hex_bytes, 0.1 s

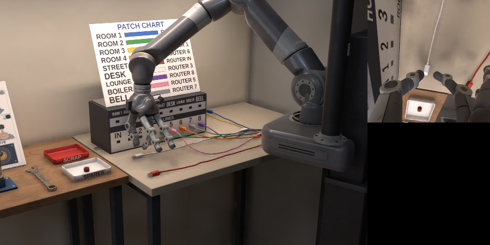R -150 544 1537, -5 100 -6, 71 0 -70, 21, tips 0 -23 176, 30 125 157, 0 21 178, -30 125 157. Base. Camera 604, 0 29 96, 100 0 0

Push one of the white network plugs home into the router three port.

7F780080B7F48077EEDC7800800800800800800800800800800800800800800800
